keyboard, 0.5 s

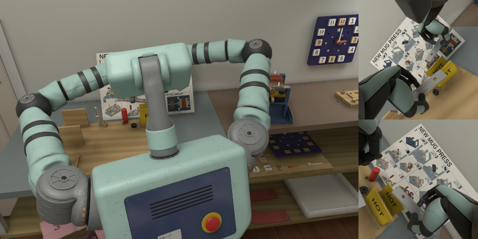R -82 526 1033, 0 100 1, -36 0 93, 9, tips 14 23 91, 15 53 92, 5 38 53. L -191 518 943, 0 100 0, 12 0 -99, 9, tips 14 -24 91, 15 -53 92, 5 -38 53. Base. Camera 688, -2 54 84, 100 3 0

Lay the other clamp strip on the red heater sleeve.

R> x9 L> x9 B -21 -73 -2.3
